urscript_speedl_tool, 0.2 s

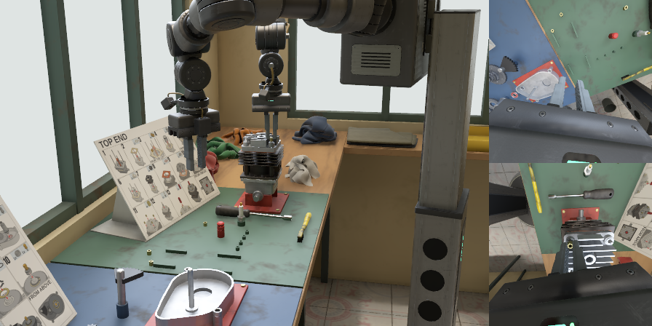R 75 395 1653, 1 100 0, -100 1 5, 10. L -117 368 1261, 0 100 0, 80 0 60, 20. Base. Camera 1435, 0 28 96, 100 1 0

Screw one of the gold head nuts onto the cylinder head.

speedl(in_tool([-0.001, -0.002, 0.000, 0.00, 0.01, 2.02]), a=5) # right
rq_move(235) # right
speedl(in_tool([0.000, 0.000, 0.000, 0.00, 0.00, 0.00]), a=5) # left
rq_move(208) # left
set_base([0.000, 0.000, 0.00])
